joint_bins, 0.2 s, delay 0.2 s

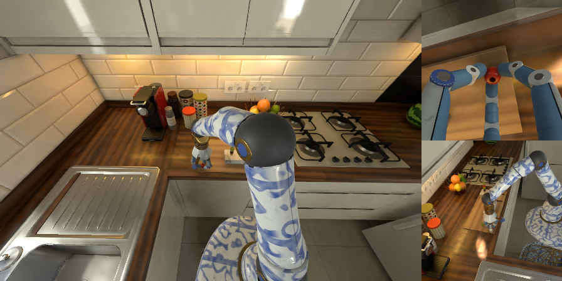R joints -37 25 2 105 -1 50 -16, 412 276 943, 0 0 -100, 59 81 0, 18, tips 0 -17 147, 15 9 146, -15 9 147. Torso joints 522. Base. Camera 19 166 1547, 68 12 -72, 18 -98 0

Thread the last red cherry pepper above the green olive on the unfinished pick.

137 118 127 119 129 147 118 6 128 128 128 128 128 128 128 128 128 128 128 128 128
